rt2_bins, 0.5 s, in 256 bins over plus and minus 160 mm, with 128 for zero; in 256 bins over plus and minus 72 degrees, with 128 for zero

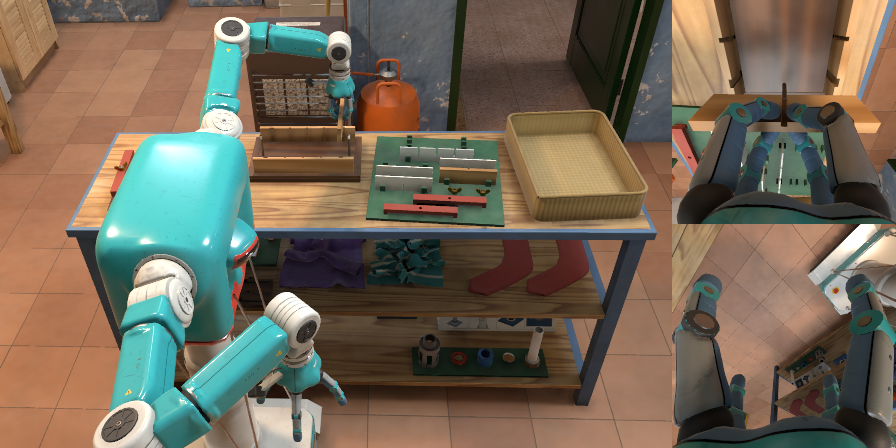R 298 -402 212, 0 0 -100, 0 100 0, 126, tips 0 -73 123, 72 0 123, 0 72 123, -72 0 123. L 325 613 173, -1 0 -100, -70 71 1, 13, tips 0 13 123, 14 0 123, 0 -14 123, -14 0 123. Base. Camera 431 -1109 1240, -6 75 -65, 100 5 -4

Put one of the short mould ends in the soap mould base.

0 128 128 128 128 128 128 0 128 128 128 128 128 128 128 128 128 128 128 128 128 128 109 128 126 130 255 127 129 128 128 128 128 128 128 128 128 128 128 128 128 128
